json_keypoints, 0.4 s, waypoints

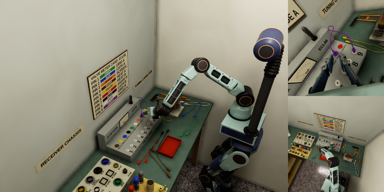R 599 268 139, 68 -36 -64, -59 -78 -19, 23. Base. Camera -159 1411 1226, 47 -68 -56, -83 -56 0
{"arm": {"points": [517.2, 311.2, 215.3, 611.6, 284.7, 142.9, 586.1, 251.2, 134.6]}, "base": [0.0, 0.0, 0.000]}

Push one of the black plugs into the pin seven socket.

{"arm": {"points": [496.1, 331.0, 221.0, 589.3, 282.5, 159.3, 556.5, 262.6, 140.2]}}
